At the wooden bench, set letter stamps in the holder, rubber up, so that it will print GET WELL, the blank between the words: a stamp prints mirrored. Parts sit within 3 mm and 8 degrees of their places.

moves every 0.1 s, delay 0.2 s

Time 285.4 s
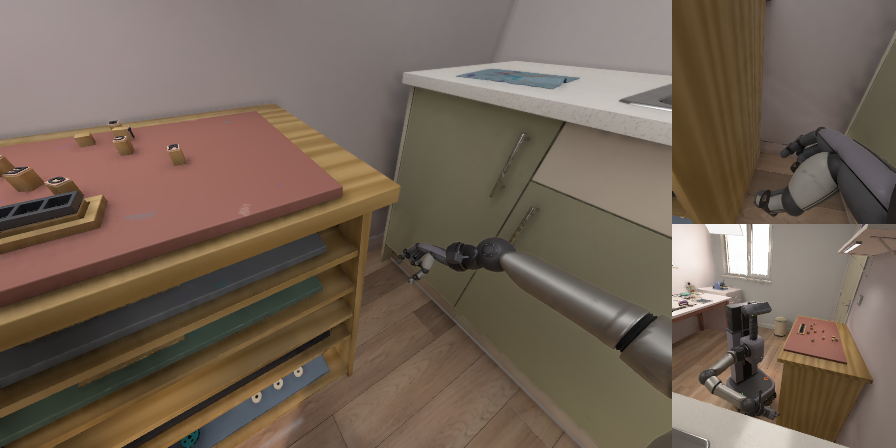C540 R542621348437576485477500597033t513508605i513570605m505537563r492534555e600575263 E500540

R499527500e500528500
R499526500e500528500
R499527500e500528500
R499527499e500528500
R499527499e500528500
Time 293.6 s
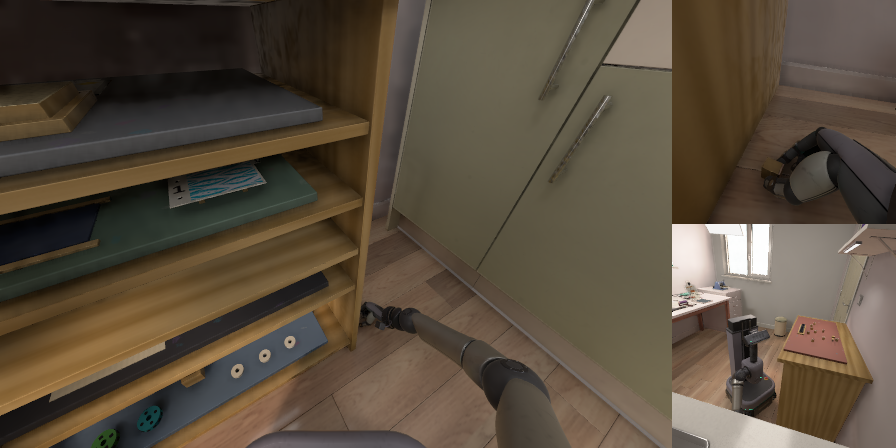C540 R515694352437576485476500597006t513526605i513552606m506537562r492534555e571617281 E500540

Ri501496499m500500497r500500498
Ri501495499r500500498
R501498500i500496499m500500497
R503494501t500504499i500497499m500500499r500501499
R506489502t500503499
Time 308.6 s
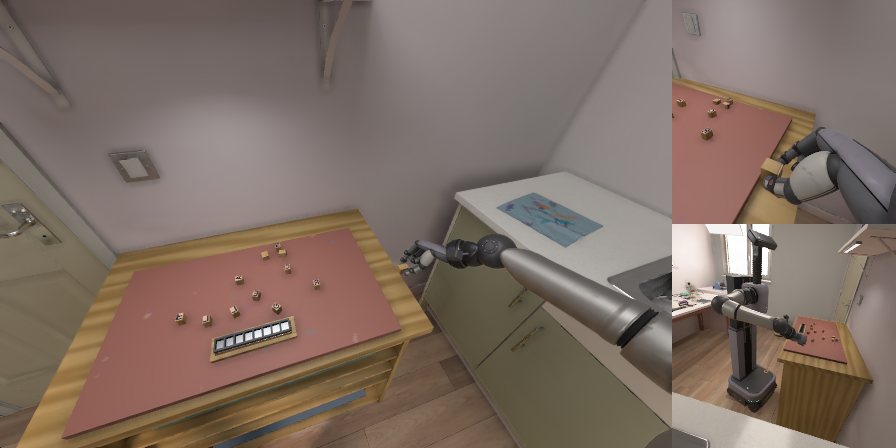C540 R541619349438576484476500597006t513525605i513551606m505537561r492534554e602574262 E500540

B478528561
B481524552
B486519541
B491513528
B496506514
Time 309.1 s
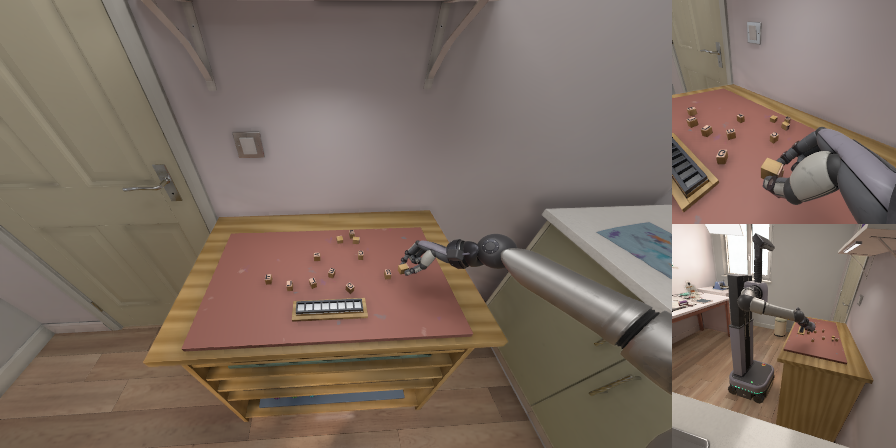C540 R542619349438577484476500597006t513525605i513551606m505537561r492534554e602574263 E500540

hold
hold
hold
hold
hold
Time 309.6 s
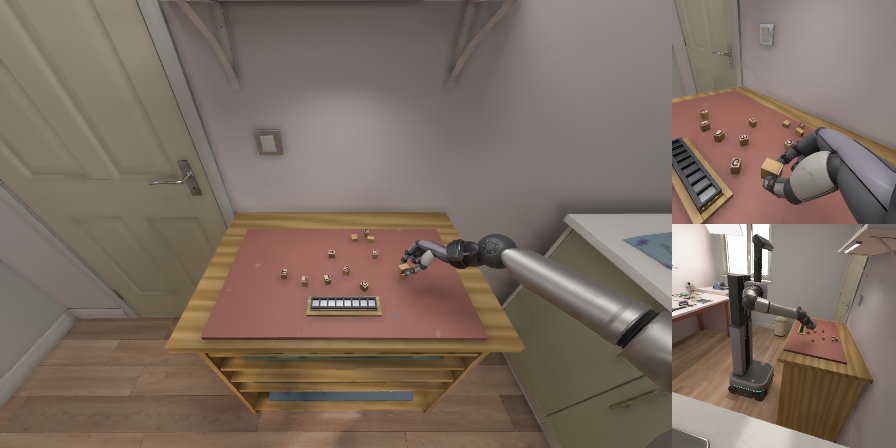C540 R541619349437576484476500597006t513525605i513551606m505537561r492534554e599574264 E500540

hold
hold
R499500499502498498500
R499500498505495496500
R498501497509491494500
R498502496511488492500
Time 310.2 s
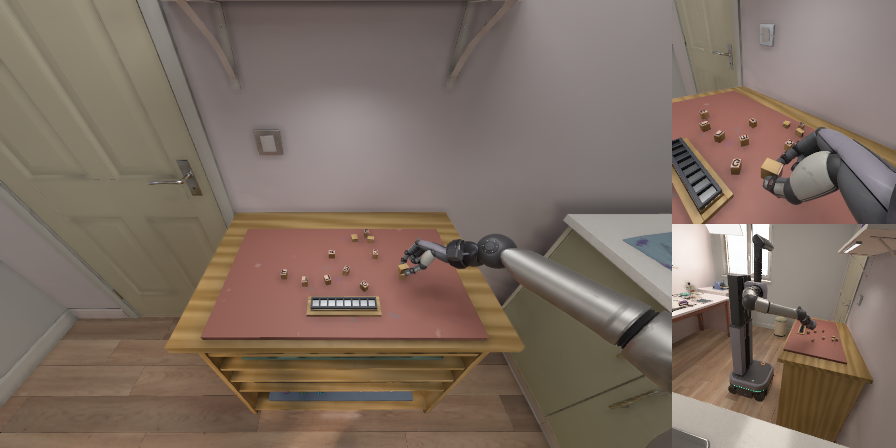C540 R541619349438577484475500597006t513525605i513551606m505537561r492534554e599574264 E500540

R498503496514485490500
R499503495517483488500
R499504494520480486500
R498505493521478485500
R498505492523476484500
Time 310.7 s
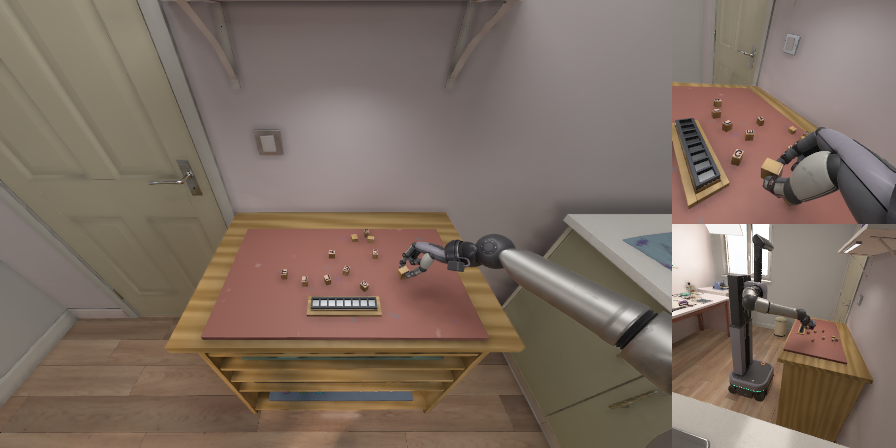C540 R542621347450586488458488590006t513525605i513551606m505537561r492534554e599575264 E500540

R498505492524475483500
R499506492524475482500
R498507491525475482500
R498507491525474482500
R499507491524474483500
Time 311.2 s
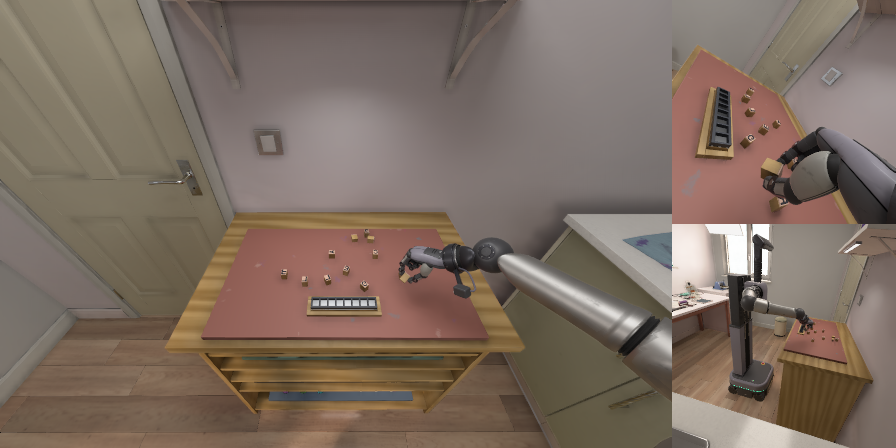C540 R542623345473596506427476564006t513525605i513551606m505537561r492534554e600575262 E500540

R499507492523475483500
R499507492523477484500
R499506492521478485500
R500506493520480486500
R500505494517482488500
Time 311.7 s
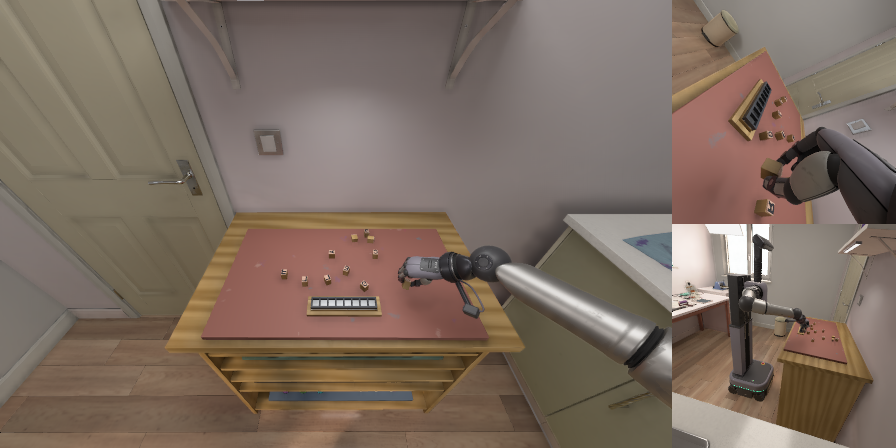C540 R542627343491594534405482524006t513525605i513551606m505537561r492534554e601577259 E500540

R500505495515485489500
R500504496511488492500
R499503496508491494500
hold
R499500499502498498500
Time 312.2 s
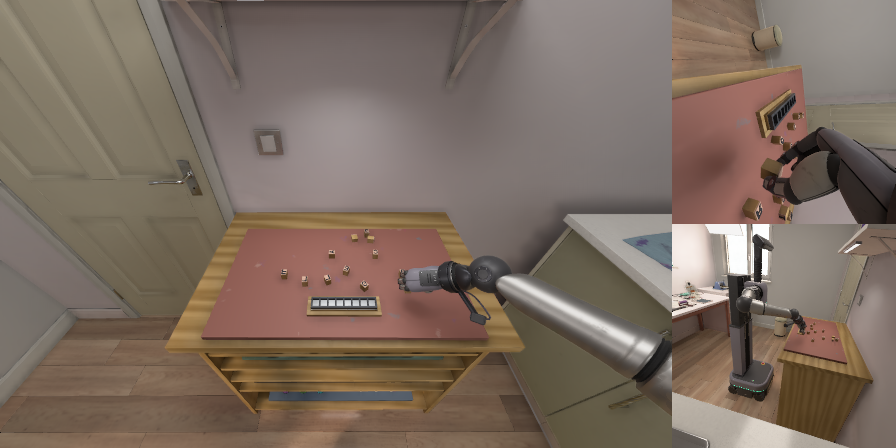C540 R543629341495584554400497496006t513525605i513551606m505537561r492534554e602577257 E500540

hold
hold
hold
R499504500
R499509500
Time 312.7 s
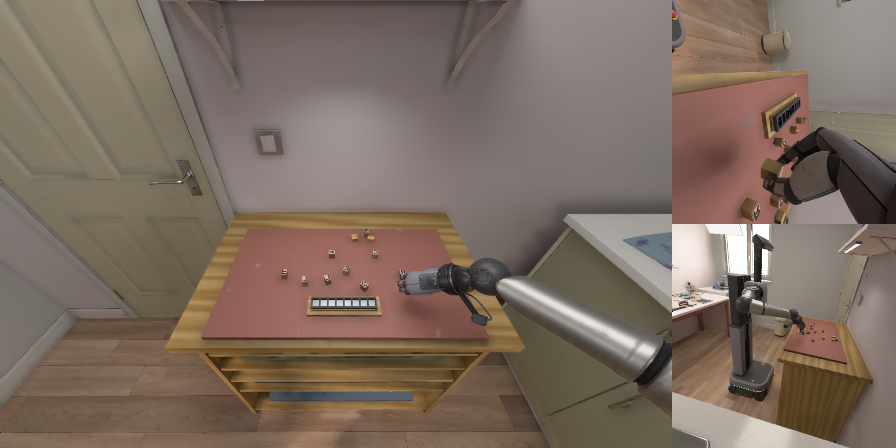C540 R543629341496582557400500492006t513525605i513551606m505537561r492534554e602578256 E500540

R499516500
R499519500
R499519500
R499516500
R499513499
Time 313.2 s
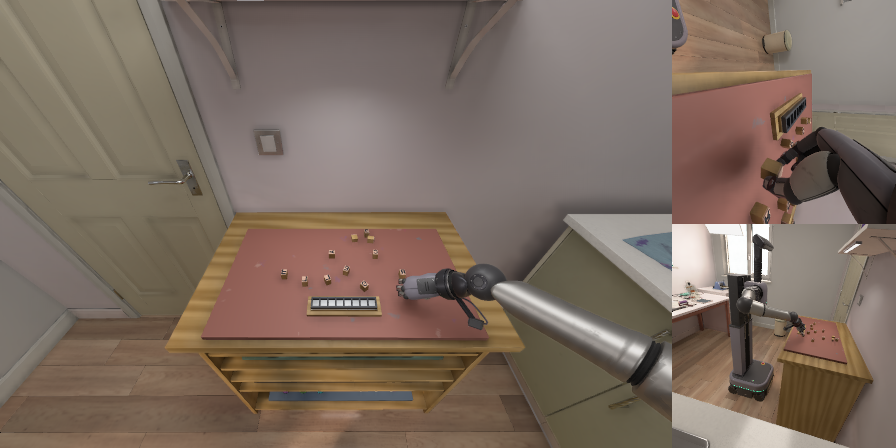C540 R543635341495582557400500492006t513525605i513551606m505537561r492534554e602578257 E500540

R499510499
hold
R499503498
R499501497
R499501497
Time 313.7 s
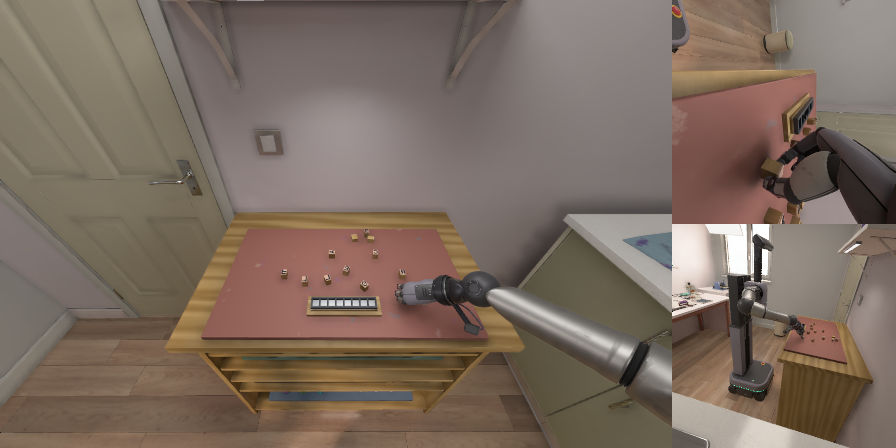C540 R543639341495582557400500492006t513525605i513551605m505537561r492534554e602579258 E500540

R499501498
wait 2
Rt500501500i500499500
Rt501500500i500499500
Rt500498500i500502500
R499499500t501497500i500503500
R499496500t500496500i499505500
R499490500t500493500i499509500
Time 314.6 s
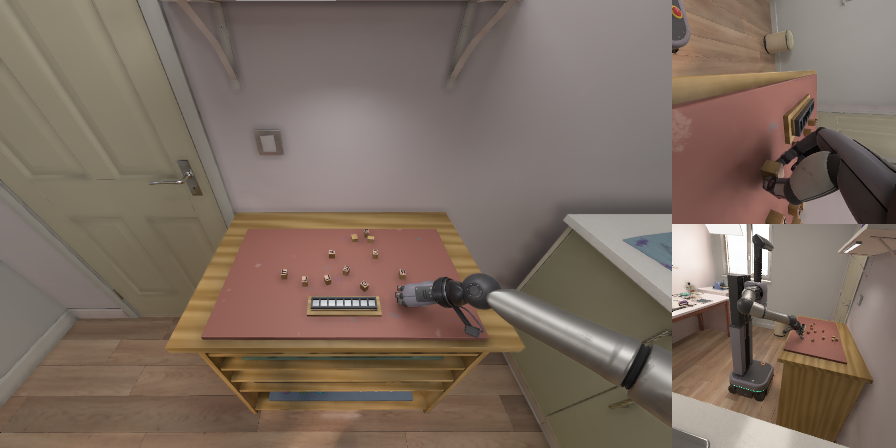C540 R543640340496582557400500492007t512524605i513552606m505537561r492534554e602580258 E500540

R499484500t500486500i500515500m500500501r500500501
R499480500497500500500t500483500i500519500
R499479501493500499500e500496503
R499481501487500499500e497496510
R499486502482500498500e493495518
